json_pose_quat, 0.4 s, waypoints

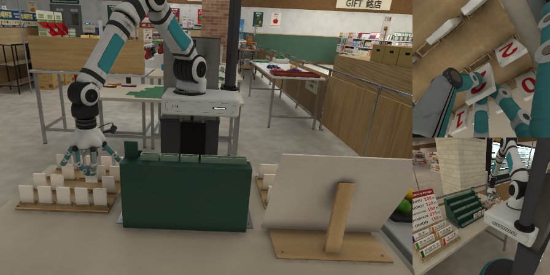R 501 -289 83, 0 0 -100, 100 1 0, 6, tips 0 -11 146, 101 -33 139, 7 9 146, -6 9 146, -103 -34 138. Base. Camera 1388 75 531, -94 1 -34, -1 100 4
{"arm": {"position": [0.501, -0.289, 0.083], "rotation": [0.001, -0.704, -0.710, -0.001], "gripper": 0.006, "thumb": [0.000, -0.011, 0.146], "index": [0.101, -0.033, 0.139], "middle": [0.007, 0.009, 0.146], "ring": [-0.006, 0.009, 0.146], "little": [-0.103, -0.034, 0.138]}, "base": [0.000, 0.000, 0.000]}

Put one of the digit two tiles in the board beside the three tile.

{"arm": {"position": [0.493, -0.240, 0.160], "rotation": [0.002, -0.704, -0.711, 0.000], "gripper": 0.000, "thumb": [0.000, -0.002, 0.140], "index": [0.100, -0.033, 0.140], "middle": [0.002, 0.003, 0.142], "ring": [-0.001, 0.003, 0.142], "little": [-0.093, -0.031, 0.143]}}
